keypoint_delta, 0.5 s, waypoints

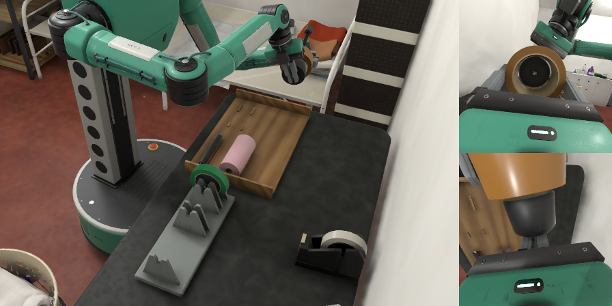R 220 785 1216, 38 92 -9, 90 -39 -22, 7. L 243 783 1313, -23 -34 -91, -97 0 24, 103. Camera 992, 2 67 74, 100 -3 0

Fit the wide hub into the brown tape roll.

R506500529507498499495503502 L500499500510501498490501502
